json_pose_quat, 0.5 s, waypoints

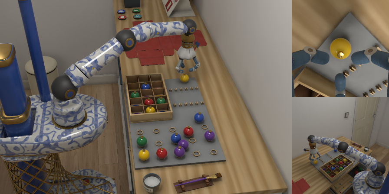R 644 243 84, -1 0 -100, 20 -98 0, 38, tips 0 -27 132, 23 14 133, -23 13 132. Base. Camera 254 -1313 1191, 9 77 -63, 99 -12 0
{"arm": {"position": [0.644, 0.243, 0.084], "rotation": [0.001, -0.995, -0.101, 0.004], "gripper": 0.038, "thumb": [0.000, -0.027, 0.132], "index": [0.023, 0.014, 0.133], "middle": [-0.023, 0.013, 0.132]}, "base": [0.000, 0.000, 0.000]}

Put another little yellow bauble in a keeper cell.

{"arm": {"position": [0.644, 0.242, 0.069], "rotation": [0.001, -0.994, -0.105, 0.004], "gripper": 0.027, "thumb": [0.000, -0.021, 0.132], "index": [0.019, 0.011, 0.133], "middle": [-0.019, 0.011, 0.132]}}
